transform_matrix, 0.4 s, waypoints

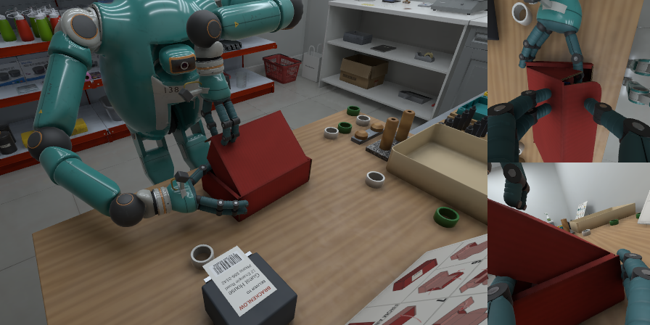R 545 -98 875, 20 98 -5, 95 -20 -25, 126, tips 0 -75 145, 12 74 147, -12 77 145. L 481 -74 971, 16 0 -99, -99 -1 -16, 44, tips 0 30 144, 12 -31 145, -12 -31 146. Base. Camera 1027 -401 1335, -66 48 -58, 59 80 -2
right matrix: 0.250 0.948 0.198 0.545 -0.005 -0.204 0.979 -0.098 0.968 -0.246 -0.046 0.875; gripper: 0.126; thumb: 0.000 -0.075 0.145; index: 0.012 0.074 0.147; middle: -0.012 0.077 0.145
left matrix: 0.010 -0.987 0.160 0.481 -1.000 -0.010 -0.002 -0.074 0.003 -0.160 -0.987 0.971; gripper: 0.044; thumb: 0.000 0.030 0.144; index: 0.012 -0.031 0.145; middle: -0.012 -0.031 0.146
base: 0.000 0.000 0.000

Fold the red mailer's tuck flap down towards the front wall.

right matrix: 0.262 0.945 0.195 0.544 -0.001 -0.202 0.979 -0.098 0.965 -0.257 -0.051 0.875; gripper: 0.120; thumb: 0.000 -0.076 0.146; middle: -0.012 0.070 0.148
left matrix: 0.009 -0.955 0.296 0.484 -1.000 -0.011 -0.002 -0.074 0.005 -0.296 -0.955 0.963; gripper: 0.060; thumb: 0.000 0.041 0.146; index: 0.012 -0.037 0.147; middle: -0.012 -0.036 0.147
